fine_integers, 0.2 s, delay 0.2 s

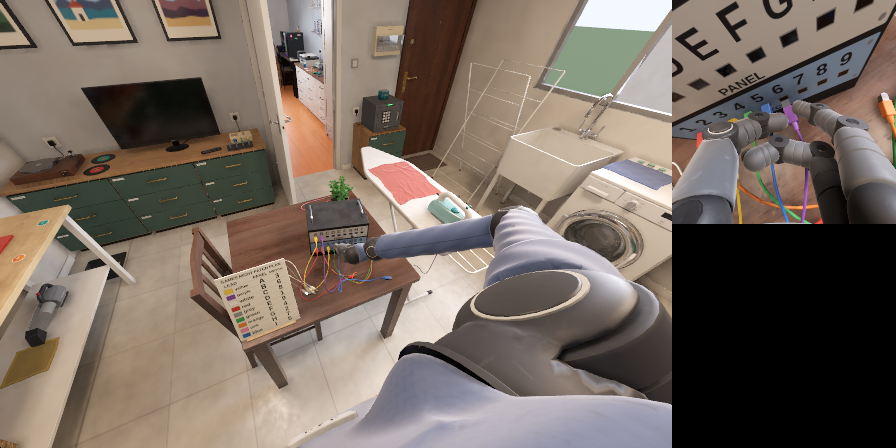R 756 -504 821, 65 -28 -71, -65 -69 -32, 0, tips 0 -6 166, 15 19 178, -15 -25 119. Base. Camera 125 -54 1737, 61 -39 -69, -54 -84 0
75645,-50418,82075,-26085,12285,-11953,0,0,-642,16579,1517,1929,17766,-1517,-2525,11887,0,0,0

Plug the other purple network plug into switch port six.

75902,-50426,82247,-26049,12338,-11722,0,0,626,15726,1517,47,17004,-1517,-2530,11867,1,3,2
